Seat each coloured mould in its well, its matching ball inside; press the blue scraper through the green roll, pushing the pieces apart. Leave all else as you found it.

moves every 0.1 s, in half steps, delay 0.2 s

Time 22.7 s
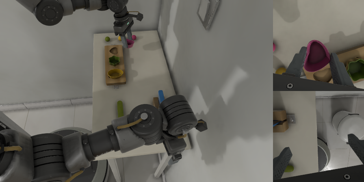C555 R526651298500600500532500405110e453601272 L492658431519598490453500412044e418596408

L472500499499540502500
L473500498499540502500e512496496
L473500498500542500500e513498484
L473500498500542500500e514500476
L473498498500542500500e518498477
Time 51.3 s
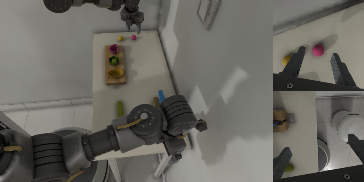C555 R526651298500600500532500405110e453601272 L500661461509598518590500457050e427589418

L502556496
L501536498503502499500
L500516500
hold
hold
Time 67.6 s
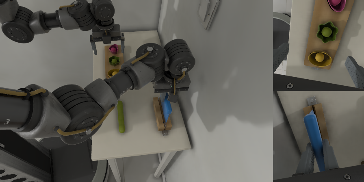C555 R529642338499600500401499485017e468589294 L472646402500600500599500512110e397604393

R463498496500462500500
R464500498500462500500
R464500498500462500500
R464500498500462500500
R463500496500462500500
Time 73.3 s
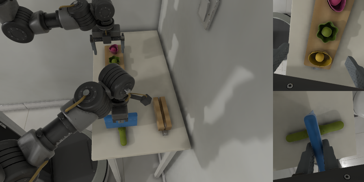C555 R489647322500600500512500401017e434605269 L472646402500600500599500512110e397604393

R500486500
hold
hold
hold
R499512508
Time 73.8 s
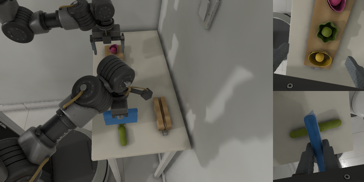C555 R489643322500600500512500401017e434605270 L472646402500600500599500512110e397604393

R498526514
R498534516
R499534513
R500532506
R499528502
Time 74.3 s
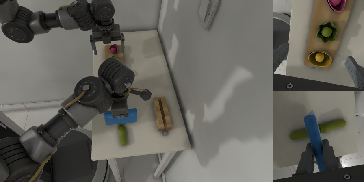C555 R489649325500600499512499401017e435605270 L472646402500600500599500512110e397604393

R498526499
R498524499
R500522500
R500520500
hold
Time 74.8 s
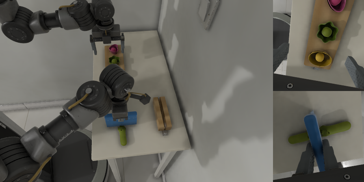C555 R489654325500600500512500401017e434605270 L472645402500600501599500512110e397604393

hold
R499510497
R498500499
R499496502
R500496506
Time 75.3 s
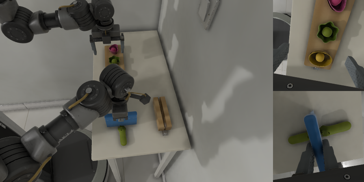C555 R489654325500600500512500401017e434605270 L472646402500600500599500512110e397605393

R498494516
R496494526
R495496533
R494500534
R495500533
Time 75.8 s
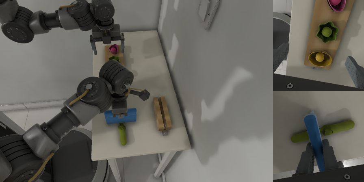C555 R488653330500600499512499401017e436604273 L472645402500600500599500512110e397605393

R496498531
R496496524502500501500
R498494516
R499488508
R499476502
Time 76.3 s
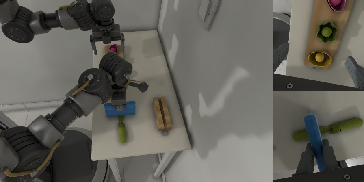C555 R487653337500600500512500401017e438604277 L472646402500600500599500512110e397604393

R501462498
R502456496
R501462498
R500474500
hold
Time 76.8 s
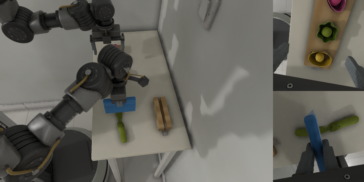C555 R487644336500600500512500401017e439603277 L472646402500600500599500512110e397604393

R500496500
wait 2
R500512489
R503524477
R504534474
R502536479
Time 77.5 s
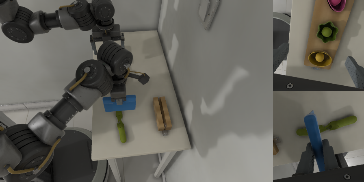C555 R487644335500600500512500401017e438604276 L472646402500600500599500512110e397604393

R501536487
R500530494
R501526498
R500522500
R500518500
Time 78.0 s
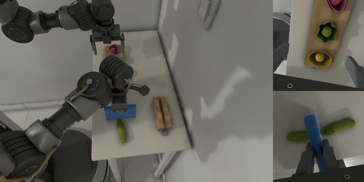C555 R488653332500600500512500401017e436604274 L472646402500600500599500512110e397604393

R498514499
R499508497
R500502494
R502500486
R502500479
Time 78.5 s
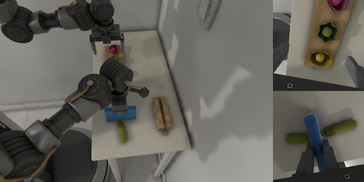C555 R488654332500600500512500401017e436604274 L472646402500600500599500512110e397604393

R501496477
R501494477
R504494476
R504496474
R504496476
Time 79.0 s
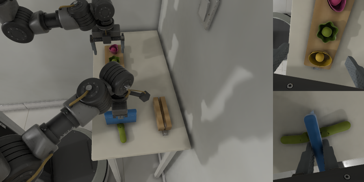C555 R488653327500600500512500401017e434605271 L472646402500600500599500512110e397605393

R501494481498500499500
R500486489
R501476498
R501464503e500498511
R500456504
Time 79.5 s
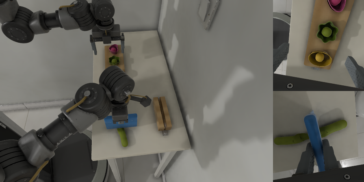C555 R489651322500600500512500401017e434605269 L472646402500600500599500512110e397604393

R499462502
R500474500
R500486500
hold
R500500500
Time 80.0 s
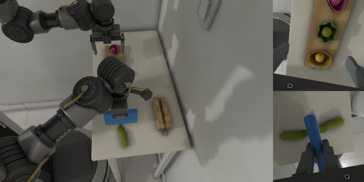C555 R489643323500600499512499401017e434605271 L472646402500600500599500512110e397604393

hold
hold
R513500505500516500500
R527500509500530500500
R536498513500538500500
R535498514500540500500
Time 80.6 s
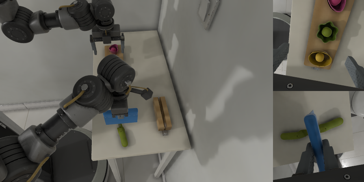C555 R491643323500600499505499400017e436604272 L472645402500600500599500512110e397604393

R535498514500540500500
R533500514500538500500
R535500514501538498500
R535498514501538498500
R536498513502538501500
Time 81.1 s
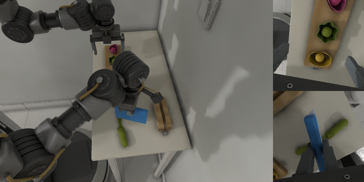C555 R500643327500600499471499404017e445602276 L472646402500600500599500512110e397604393

R536498513502538501500
R534500512500538500500
R533500514498538499500
R535498514500540500500
R535498514501538498500
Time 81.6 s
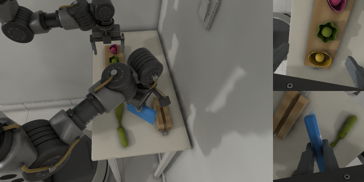C555 R508643330499600500441499419017e452600280 L472646402500600500599500512110e397604393

R536498513501538498500
R534500512500538500500
R534500512500538500500
R535498514501538498500
R535498514501538498500
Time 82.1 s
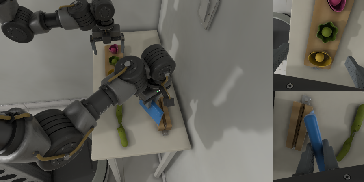C555 R517643333499600500417499444017e459596286 L472646402500600500599500512110e397604393

R533498514500538500500
R534500512500538500500
R534500512500538500500
R528506511500530500500
R520512508500522500500
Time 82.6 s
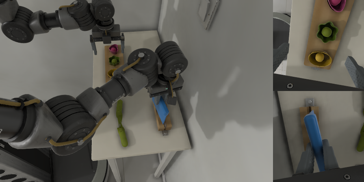C555 R526643337500600500403500475017e466591292 L472646402500600500599500512110e397604393

R509524504
R502530501501504498500
R498538499
R498538499
R500526500
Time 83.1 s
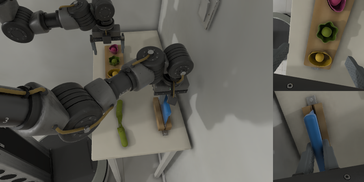C555 R530648338500600500401500488017e467589296 L472646402500600500599500512110e397604393

R500510500
hold
hold
R500500500500500500523
hold
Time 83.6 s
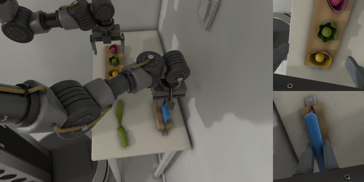C555 R530653338500600500401500488017e466589297 L472646402500600500599500512110e397604393

hold
hold
hold
hold
R500482500
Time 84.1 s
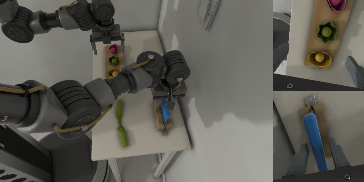C555 R530653338500600500401500488040e466588297 L472646402500600500599500512110e397604393

R500452500
R501434483
R499442454
R497462428499500502535
R496480414
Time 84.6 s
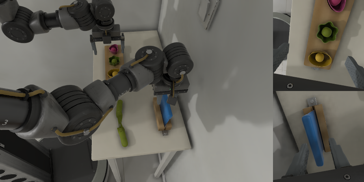C555 R530642335500600500401501488040e467590291 L472646402500600500599500512110e397604393

R496490410499500502540
R498492410500500500540
R498492415500500500540
R497494417500500500530
R497496434
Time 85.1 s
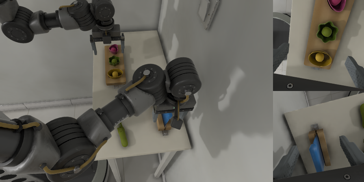C555 R529638313500600500401500488094e465596275 L472646402500600500599500512110e397604393

R499498465
R499500491497500501500
hold
hold
hold
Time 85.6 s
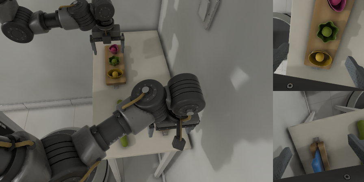C555 R529638304500600500401500488110e463597270 L472646402500600500599500512110e397604393

hold
hold
hold
hold
hold
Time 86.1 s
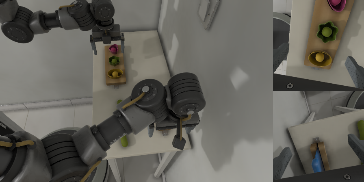C555 R529638304500600500401500488110e463597270 L472646402500600501599500512110e397604393

hold
hold
hold
hold
hold
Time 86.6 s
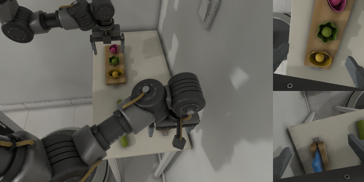C555 R529638304500600500401500488110e463597270 L472646402500600500599500512110e397604393

hold
hold
hold
hold
hold
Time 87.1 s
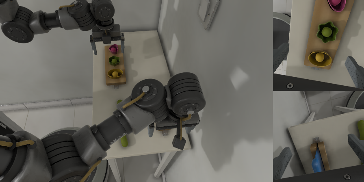C555 R529638304500600499401500488110e463597270 L472646402500600500599500512110e397604393

done
